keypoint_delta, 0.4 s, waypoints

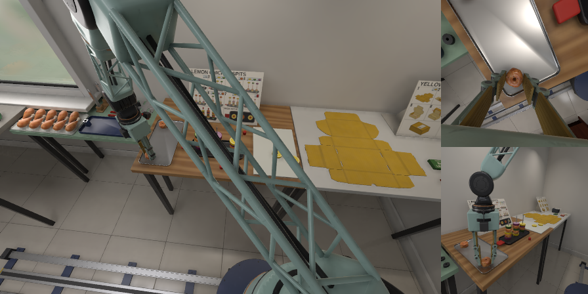R -371 747 563, 0 100 0, 74 0 -67, 46. Camera 786, 0 78 63, 100 0 0

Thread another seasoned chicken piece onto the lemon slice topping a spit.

R531430503505499496496500503
